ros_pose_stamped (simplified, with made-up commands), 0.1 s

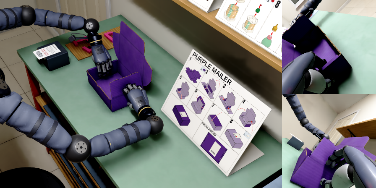R 573 -146 80, 2 80 -61, 1 61 80, 37, tips 15 20 125, 21 71 125, 4 73 125, -13 74 122, -27 76 109. L 551 114 30, 0 -5 -100, 3 100 -5, 3, tips 15 -39 123, 21 -57 125, 4 -57 124, -12 -55 120, -28 -54 108. Base. Camera 96 -1261 1182, 33 67 -67, 90 -44 -1
right_pose: {position: {x: 0.5732, y: -0.1459, z: 0.0796}, orientation: {x: 0.009, y: 0.896, z: 0.444, w: 0.006}}
right_gripper: {position: 0.0371}
right_thumb: {thumb_x: 0.0146, thumb_y: 0.0202, thumb_z: 0.1245}
right_index: {index_x: 0.0207, index_y: 0.0715, index_z: 0.1248}
right_middle: {middle_x: 0.0037, middle_y: 0.0733, middle_z: 0.1249}
right_ring: {ring_x: -0.0127, ring_y: 0.0737, ring_z: 0.1217}
right_little: {little_x: -0.0272, little_y: 0.0759, little_z: 0.1090}
left_pose: {position: {x: 0.5511, y: 0.1145, z: 0.0304}, orientation: {x: 0.015, y: 1.000, z: -0.026, w: 0.002}}
left_gripper: {position: 0.0030}
left_thumb: {thumb_x: 0.0155, thumb_y: -0.0389, thumb_z: 0.1232}
left_index: {index_x: 0.0215, index_y: -0.0573, index_z: 0.1250}
left_middle: {middle_x: 0.0043, middle_y: -0.0566, middle_z: 0.1241}
left_ring: {ring_x: -0.0120, ring_y: -0.0553, ring_z: 0.1198}
left_little: {little_x: -0.0277, little_y: -0.0536, little_z: 0.1081}
base: {forward: 0.0000, left: 0.0000, turn_left: 0.000}

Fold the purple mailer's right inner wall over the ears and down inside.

right_pose: {position: {x: 0.5723, y: -0.1242, z: 0.0874}, orientation: {x: -0.002, y: 0.912, z: 0.409, w: -0.002}}
right_gripper: {position: 0.0381}
right_thumb: {thumb_x: 0.0147, thumb_y: 0.0201, thumb_z: 0.1245}
right_index: {index_x: 0.0208, index_y: 0.0729, index_z: 0.1250}
right_middle: {middle_x: 0.0037, middle_y: 0.0729, middle_z: 0.1250}
right_ring: {ring_x: -0.0127, ring_y: 0.0738, ring_z: 0.1217}
right_little: {little_x: -0.0273, little_y: 0.0761, little_z: 0.1090}
left_pose: {position: {x: 0.5508, y: 0.1146, z: 0.0215}, orientation: {x: 0.015, y: 1.000, z: -0.025, w: -0.001}}
left_gripper: {position: 0.0001}
left_thumb: {thumb_x: 0.0154, thumb_y: -0.0710, thumb_z: 0.1071}
left_index: {index_x: 0.0194, index_y: -0.0323, index_z: 0.1124}
left_middle: {middle_x: 0.0046, middle_y: -0.0508, middle_z: 0.1217}
left_ring: {ring_x: -0.0117, ring_y: -0.0516, ring_z: 0.1181}
left_little: {little_x: -0.0264, little_y: -0.0519, little_z: 0.1079}
